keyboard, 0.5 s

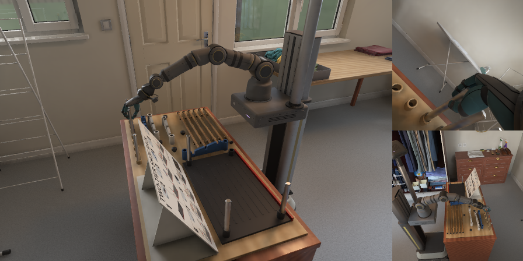R -329 570 1085, -20 98 -6, -93 -20 -29, 9, tips 14 31 103, 19 52 104, 3 53 102. Base. Camera 704, -1 51 86, 100 2 0

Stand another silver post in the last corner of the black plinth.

> d14 r90 w5 e2 x9
